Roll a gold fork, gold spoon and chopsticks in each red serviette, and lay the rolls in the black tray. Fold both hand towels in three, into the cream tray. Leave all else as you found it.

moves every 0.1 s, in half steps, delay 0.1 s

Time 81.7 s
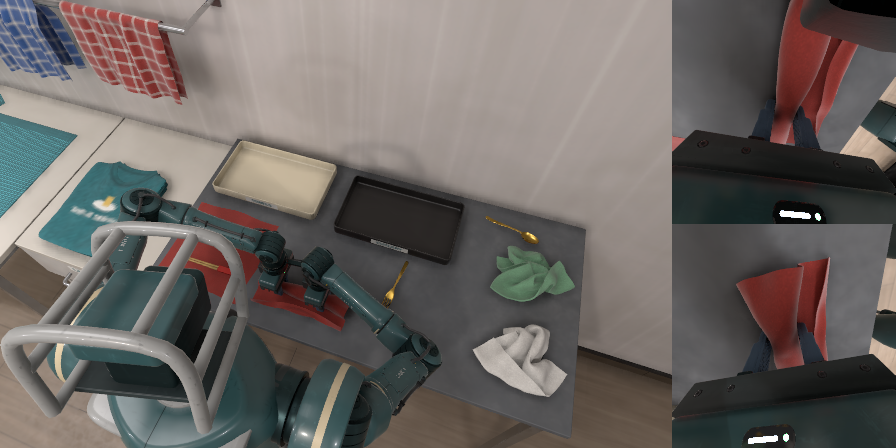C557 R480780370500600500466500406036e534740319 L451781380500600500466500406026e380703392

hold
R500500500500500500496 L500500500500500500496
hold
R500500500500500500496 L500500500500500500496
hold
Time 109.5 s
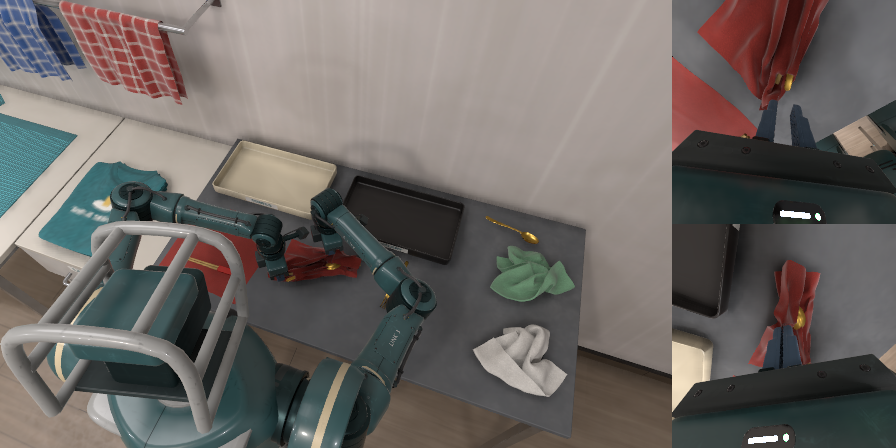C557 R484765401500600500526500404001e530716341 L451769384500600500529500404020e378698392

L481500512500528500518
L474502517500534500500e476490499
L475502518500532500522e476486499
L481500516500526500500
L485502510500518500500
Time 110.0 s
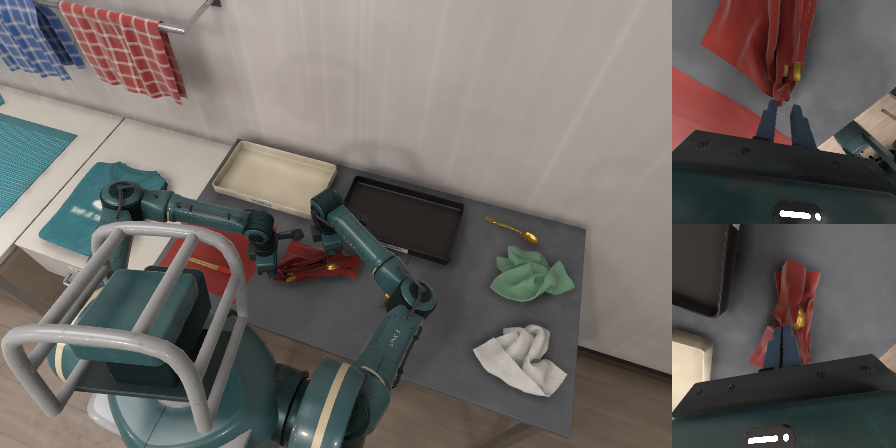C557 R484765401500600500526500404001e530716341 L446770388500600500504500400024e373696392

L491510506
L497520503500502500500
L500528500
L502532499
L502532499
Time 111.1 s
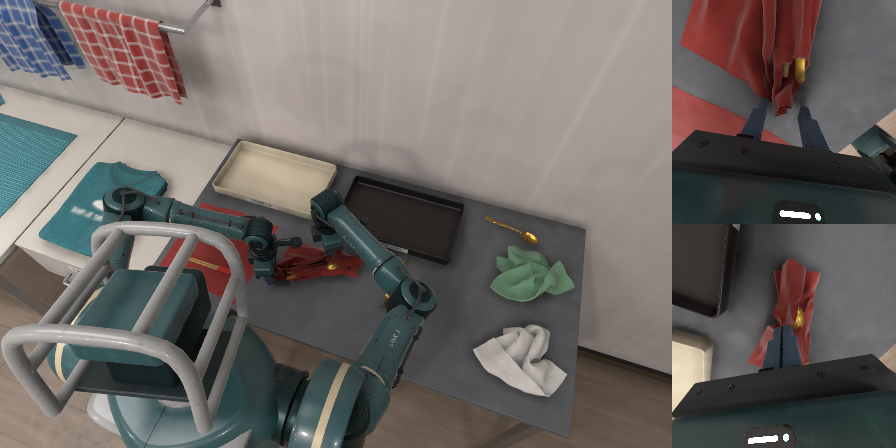C557 R484765401500600500526500404001e530716341 L444779389500600500498500400042e372701391

hold
L500500500500500500494
hold
L500500500500500500494
hold
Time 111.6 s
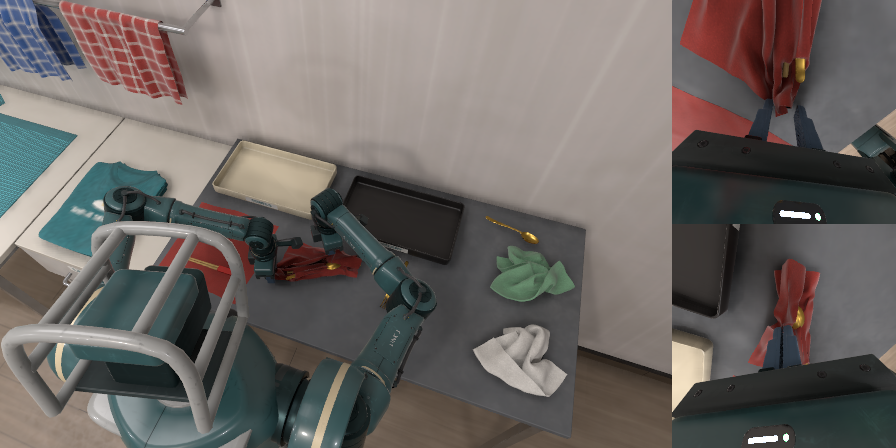C557 R484765401500600500526500404001e530716341 L444779389500600500498500400031e372701391

L500500500500500500494
hold
L500500500500500500494
hold
L500500500500500500496
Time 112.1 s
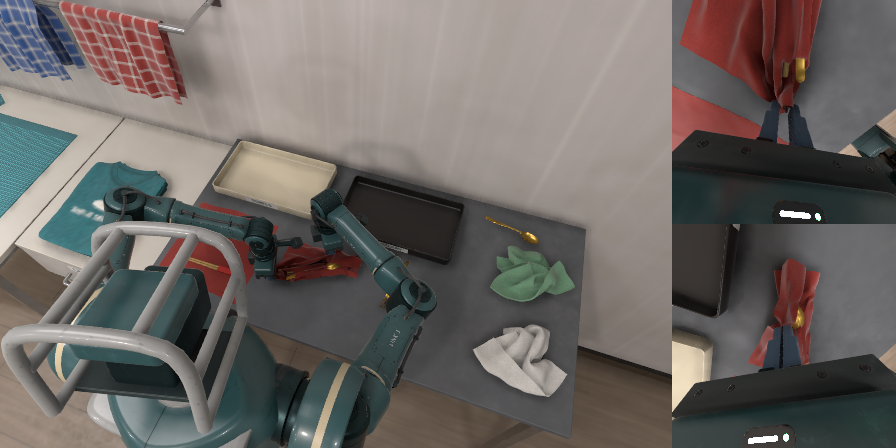C557 R484765401500600500526500404001e530716341 L444779389500600500498500400013e372701391

hold
L500500500500500500497
hold
hold
hold
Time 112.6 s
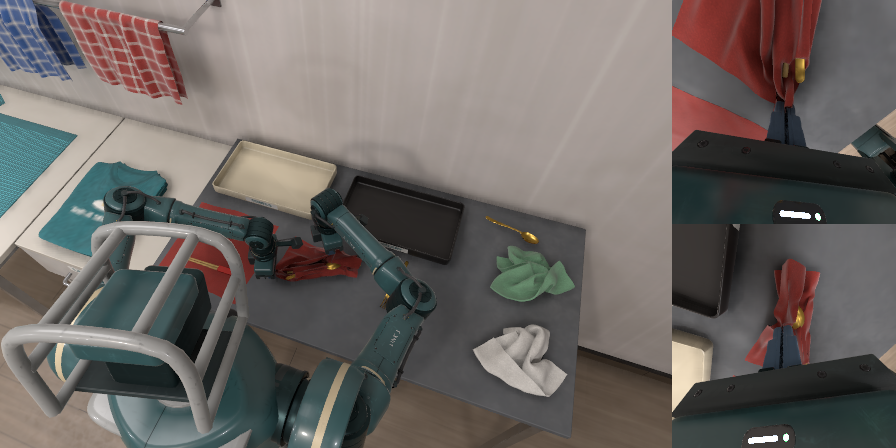C557 R484765401500600500526500404001e530716341 L444779389500600500498500400002e372701391

L500500500500500500497
hold
hold
L496496500500498500504
L490494497500494500500
L486494497500492500500
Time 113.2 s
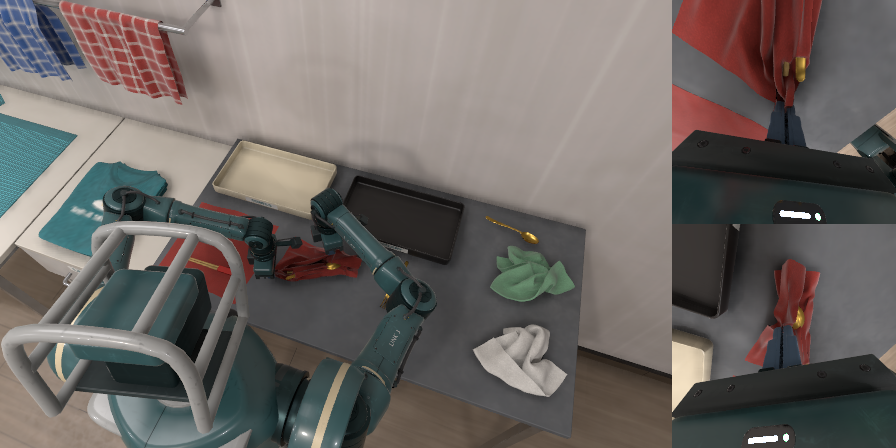C557 R484765401500600500526500404001e530716341 L443779389500600500500500400002e372701391

L481494497500492500500
L481492495500492500500
L481492495500492500500
L481492495500492500500
L481492497498492501500
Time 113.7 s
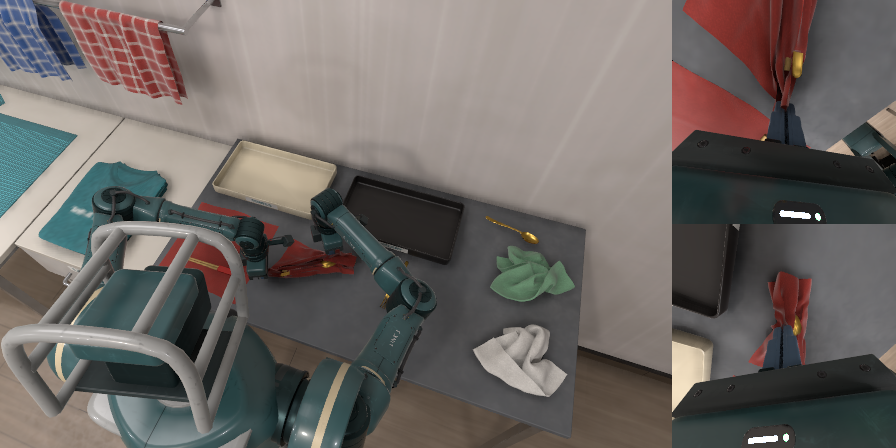C557 R484765401500600500526500404001e530716341 L439777387500600500507500400002e367700390

L481492497498492501500
L481494497500492500500
L485494495500492500500
L488496496
L493498498501496502500
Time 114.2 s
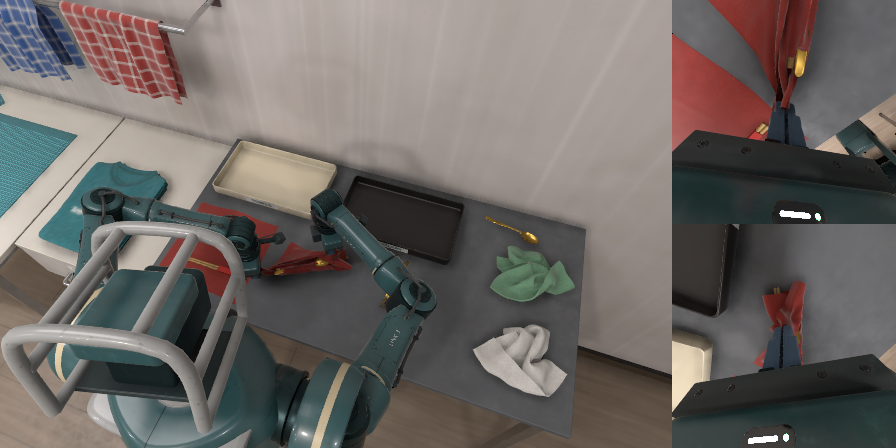C557 R484765401500600500526500404001e530716341 L434775386500600500515500401002e362699389

hold
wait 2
R504500500 L497500499
R507500502
R509500501 L495500498
R510500503 L494500496
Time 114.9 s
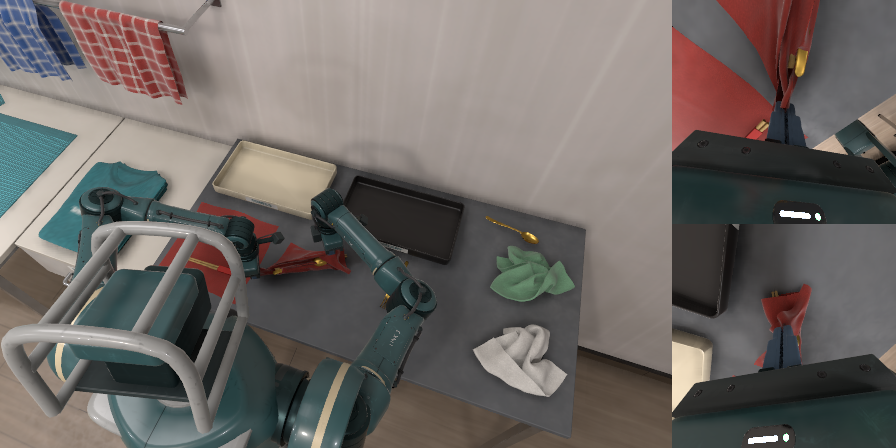C557 R485765401499600500526500404001e530716341 L434774386500600501516501401002e361698389

R510502503 L492498497
R512502502 L493498498498500501500
R514502503 L490500497
R514502503 L490502497
R517502504 L490502495
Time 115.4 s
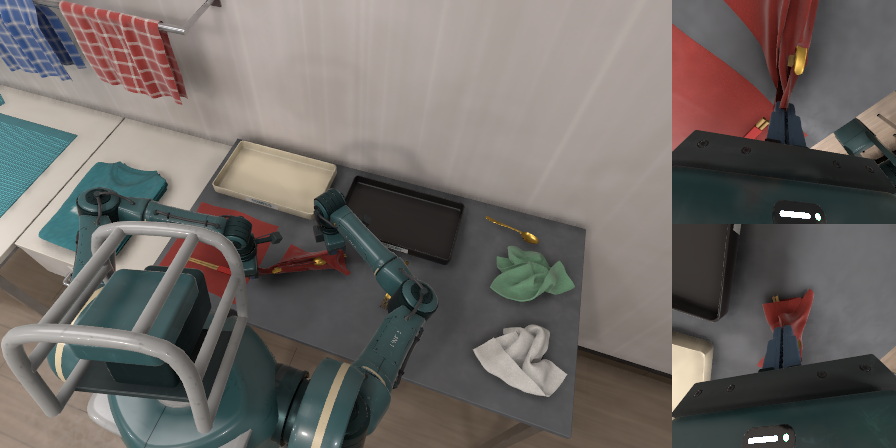C557 R486766401499600500527500404001e530716340 L433774386501600500516500401002e360698388

R517502504 L490500495
R519502503 L488500496
R519502503500502496500 L488500496
R520502503 L487502494
R521502505 L485502495
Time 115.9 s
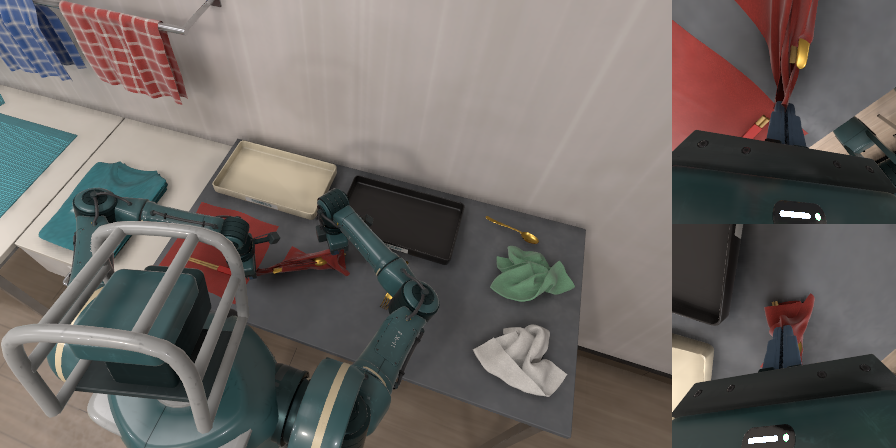C557 R487767402498600500527500404001e531716340 L432773386502600500516500401002e358698388

R521502505 L485504495
R521500505 L485504495
L485504495
R519500503
hold
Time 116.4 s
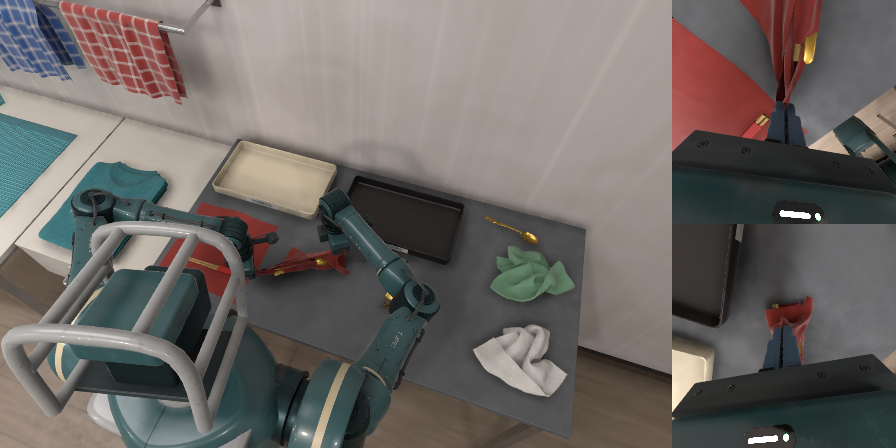C557 R488767402498600499527500404001e531716340 L431773385502600501516500401002e357698388

hold
R514500503 L493508498
R511502500 L498512501
R506504500 L503516501
R503504501 L507516502
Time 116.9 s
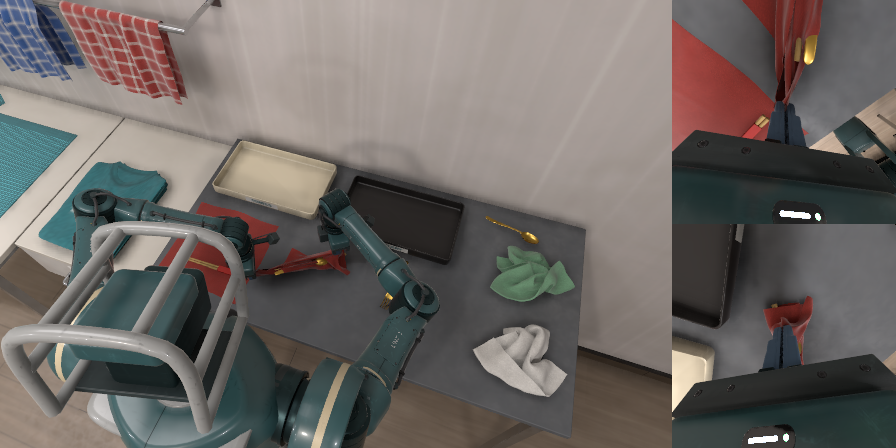C557 R488767402498600500527500404001e531717340 L432774386502600500516500401002e358698388

R500504500 L507514502
R499504498 L505510502e512500504
L503506501e508496503
L502502499
hold
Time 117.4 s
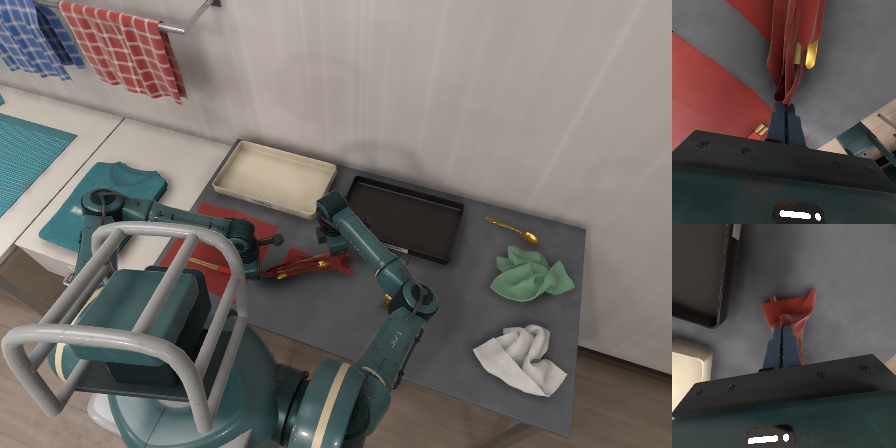C557 R487768401500600500526500403001e531717340 L434777386500600500516500401002e362699389

hold
L500500500500500500528
hold
hold
hold
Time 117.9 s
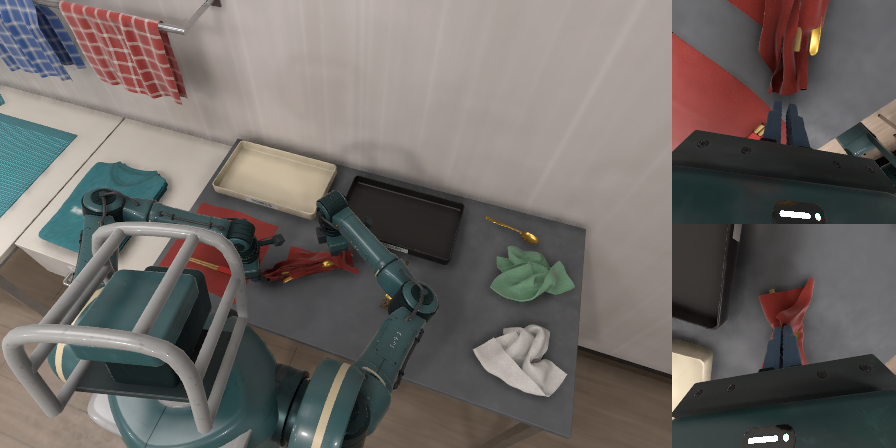C557 R488768402500600500526500403001e531717340 L434777386500600500516500401013e362699389

L500500500
hold
hold
hold
L500486500
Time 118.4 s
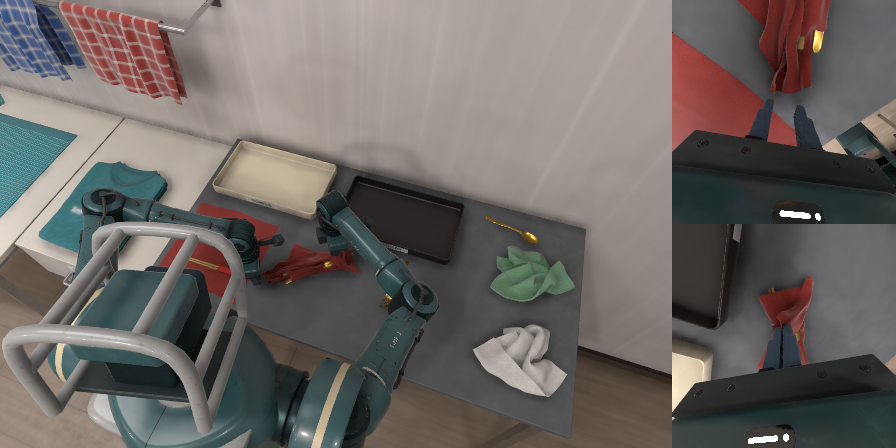C557 R488768402500600500526500403001e531717340 L434777386500600500516500401030e362699389

L500472500
L500466500
L502466499500500500506
L513466499500498500500
L524466501500496500516
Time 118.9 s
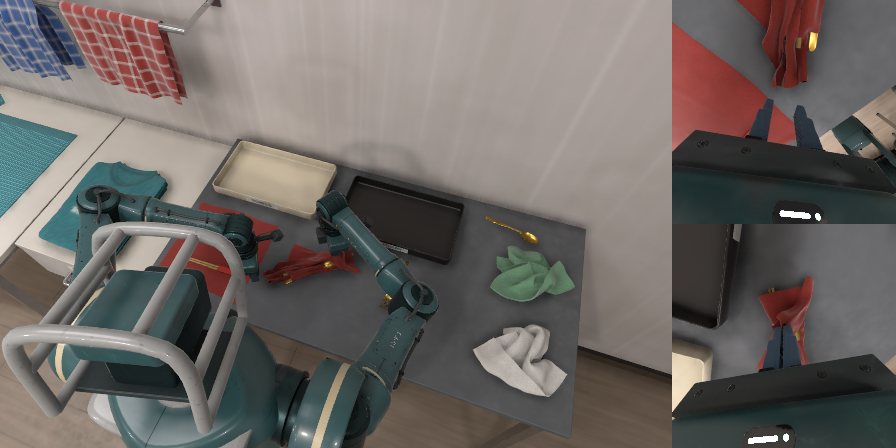C557 R488768402500600500526500403001e531717340 L434769386500600500516500401036e361695389

L539470500500492500500
L549472500500490500515
L548476501500490500500
L539480500500490500500
L521490498
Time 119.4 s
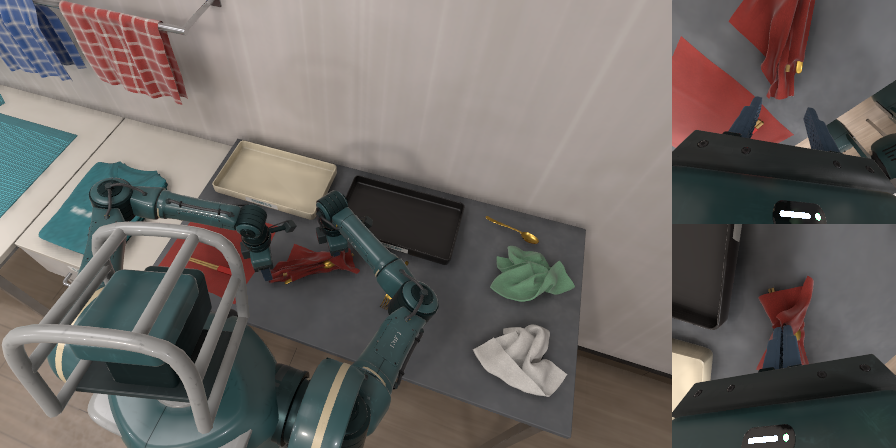C557 R488768401500600500526500403001e531717340 L445762386500600500524500403060e372693392

L508496499500498500500
hold
hold
hold
hold
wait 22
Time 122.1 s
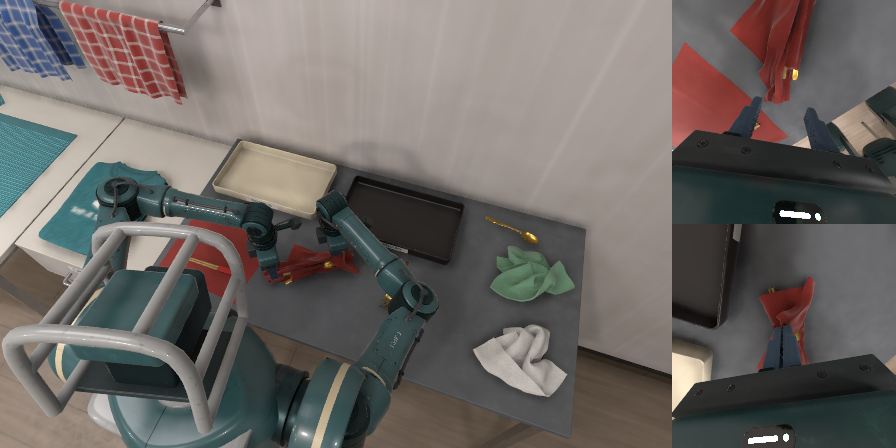C557 R488768401500600500526500403001e531717340 L447761386500600500526500403060e373693392

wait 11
L507512497500494500489
L515524494500490500478e516504502
L519530493500488500500e522510502
L520532492500486500482
L522534491500488500500
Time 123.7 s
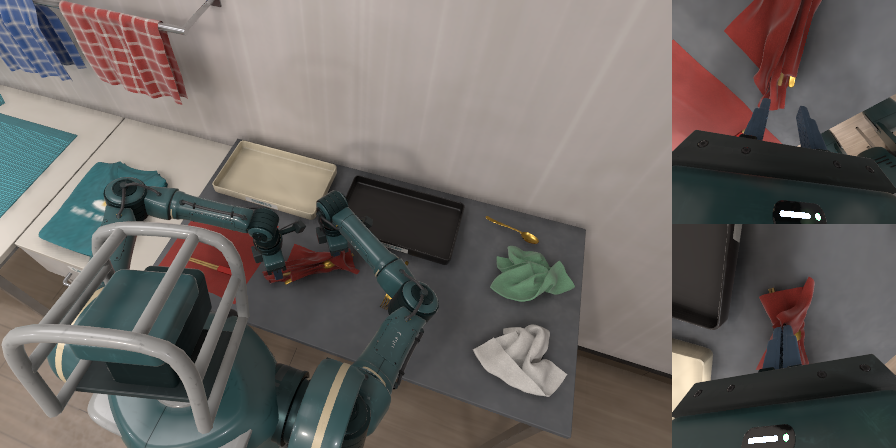C557 R488768401500600500526500403001e531717340 L450766385500600500533500406034e376694392

L520534492500490500495
L515534494500492500500
L509532496500494500500
L506528498
L502526499
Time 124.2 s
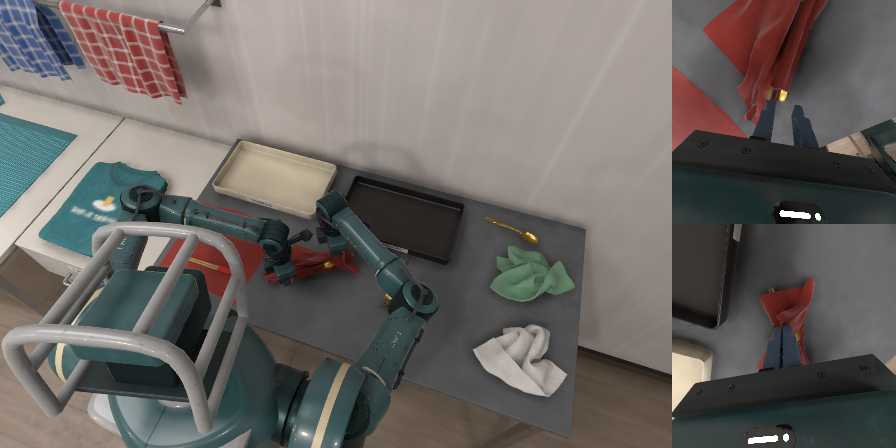C557 R488768402500600500526500403001e531717340 L454775383500600500540500409024e382700392

L500524500
L500522500
L500520500
L500518500
L500508500
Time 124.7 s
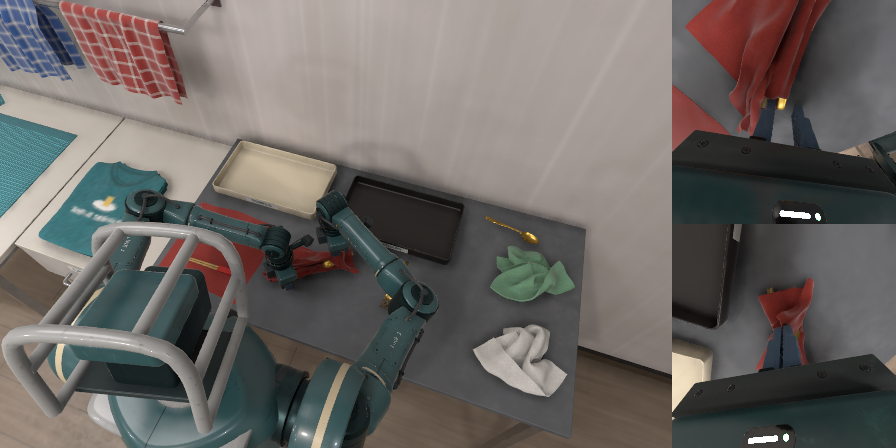C557 R488768401500600500526500403001e531717340 L454781383500600500540500409024e383704392

hold
hold
L497504503500500500486
L497504508500500500476
L497502508
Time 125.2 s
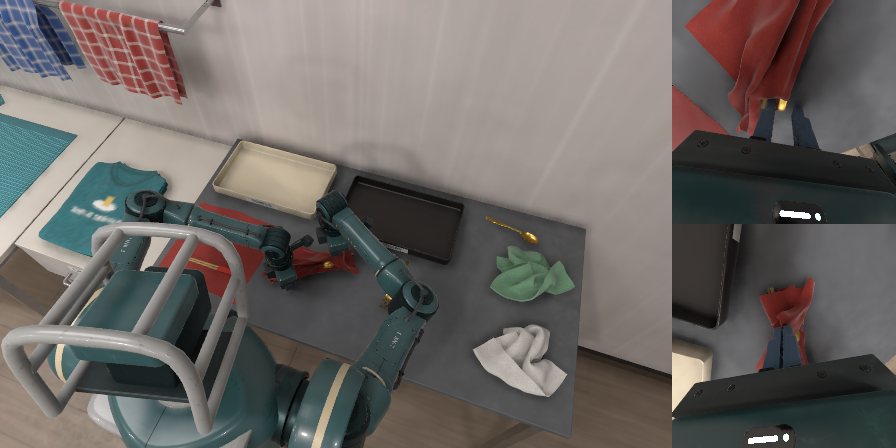C557 R488768401500600500526500403001e531717340 L454781384500600500540500408024e382704392

L497502508
hold
hold
hold
hold
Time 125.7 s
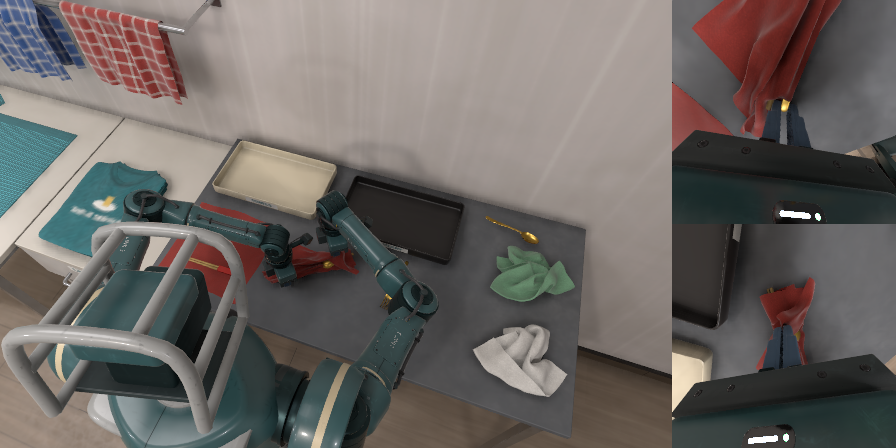C557 R488768401500600500526500403001e531717340 L454781385500600501540500409010e382704392

hold
L497498499
L497494497
L495490498
L493486498
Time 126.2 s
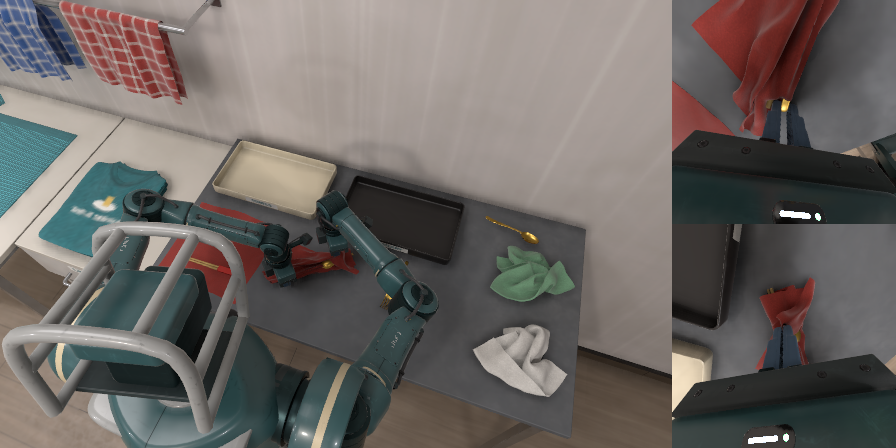C557 R488768402500600500526500403001e531717340 L453780384500600500540500408010e381704392

L493486498
L495488498
L497490497
L497492497
L497496499
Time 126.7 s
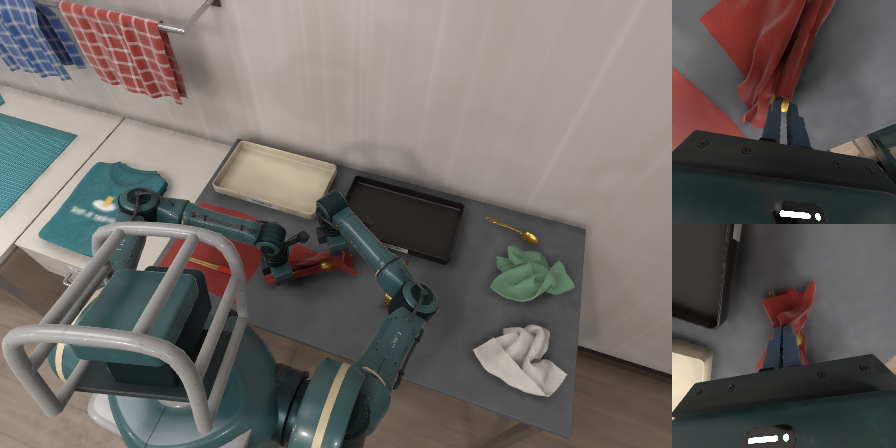C557 R488768402500600500526500403001e531717340 L452777384500600500540500409010e380702392

L498498501
Le503492501
hold
hold
hold
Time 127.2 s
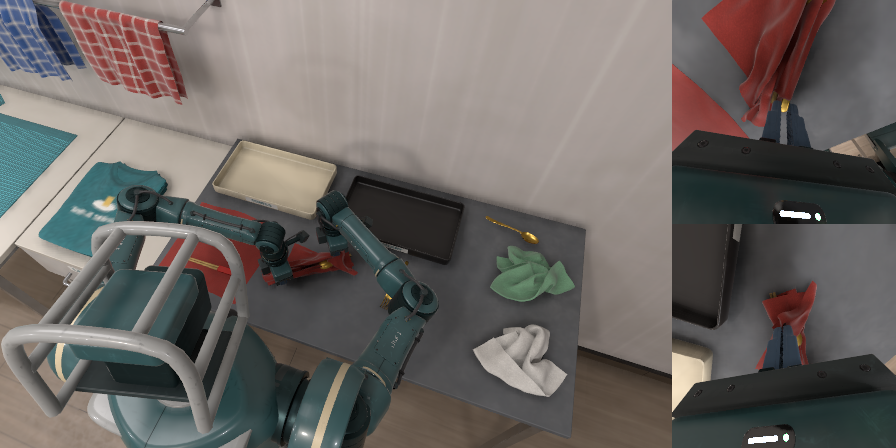C557 R488768401500600500526500403001e531717340 L452776384500600500540500409010e380701392

R503500501 L497500499
L495498498
R504502500 L492498497
R507502502 L492498497
R509502501 L493498498
R507502502 L495498498
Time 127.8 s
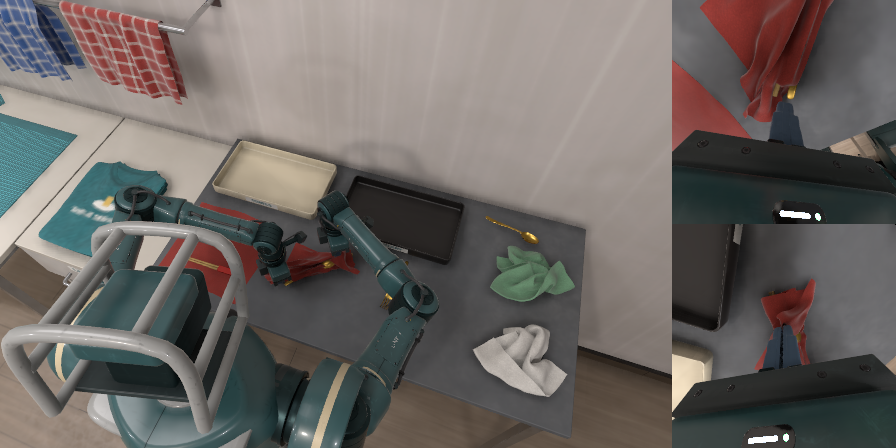C557 R489769402500600500526500403001e531717340 L450776383500600500540500409000e378701392

hold
hold
R494506507 L500492500500500500514
R488514513 L500484500500500500512
R486518518 L500480500
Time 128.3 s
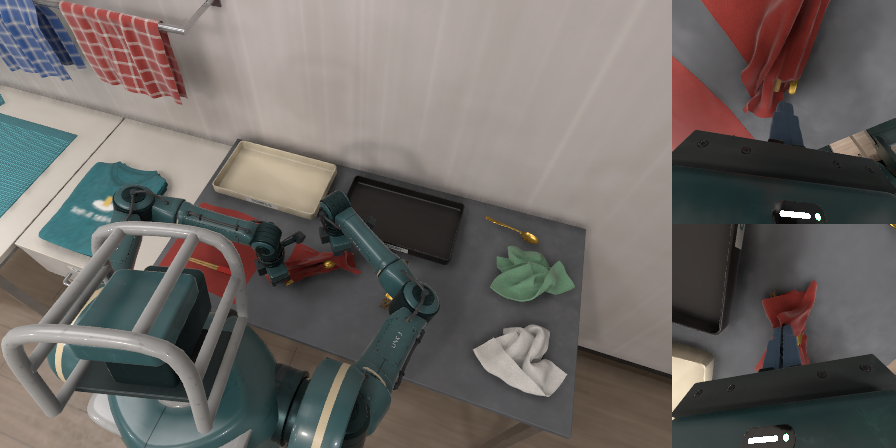C557 R489769402500600500526500403001e531717340 L450775383500600500540500409000e377700392

R482520520 L500478500500500500511
R482520520 L500476500
R482520520 L500476500500500500506
R485516517 L500480500
R488512513 L500486500
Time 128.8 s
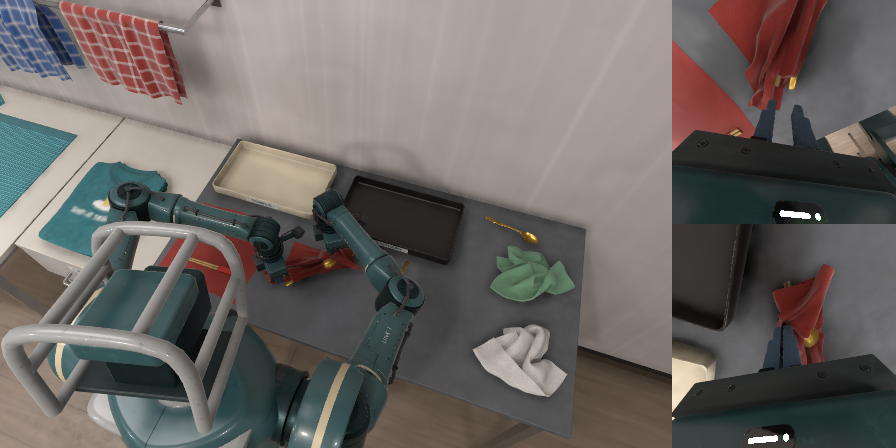C557 R484775408500600500526499403001e523718343 L450769383500600500540500409024e377697392

R495506509 L500492500
R499502503
hold
hold
R500500500500500500524
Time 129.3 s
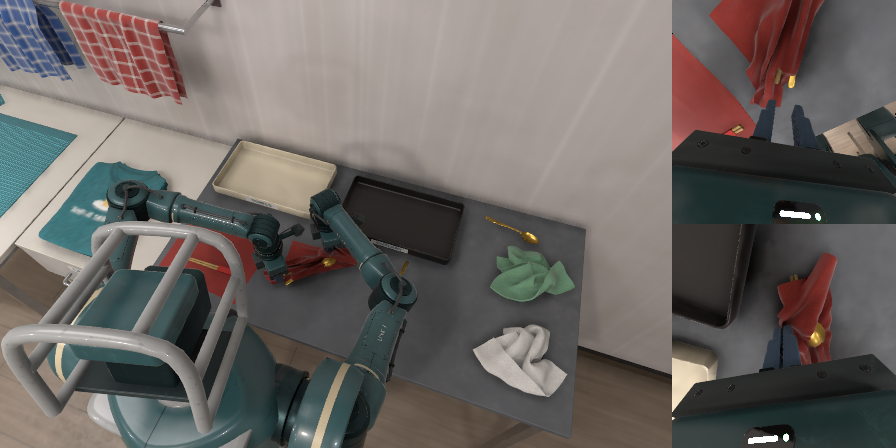C557 R483776409500600500526500403001e520718344 L450767383500600500540500409024e376696392

hold
hold
hold
hold
hold
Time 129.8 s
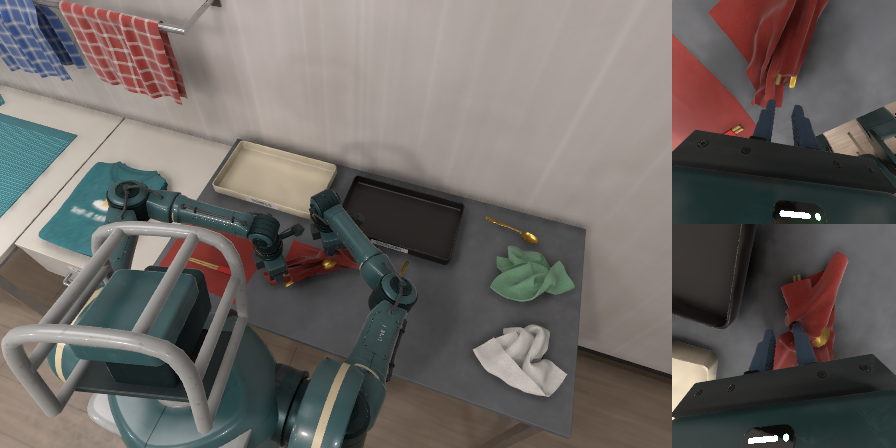C557 R483776409500600500526500403025e520718344 L450767383500600500540500409024e376696392

hold
hold
R500482500
R500462500
R500454500
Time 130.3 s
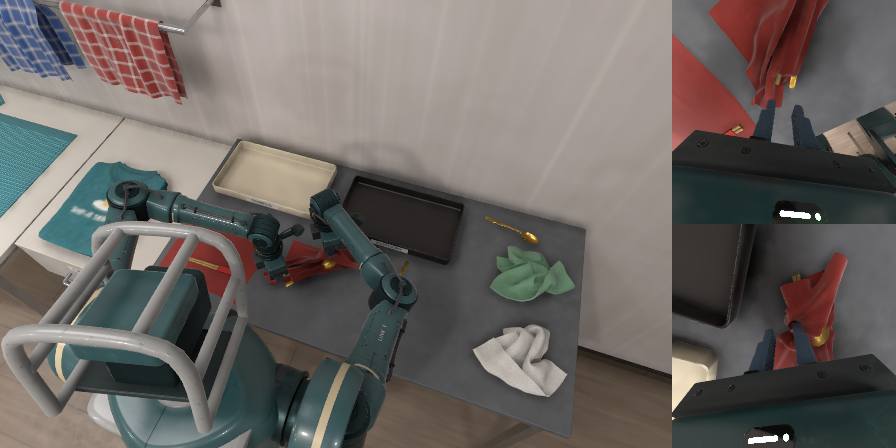C557 R483775409500600500526500403025e521718345 L450767383500600500540500409024e376696392

R500460500500500500506
R506472489
R516484476500500500515
R528492463
R532494455500500500520
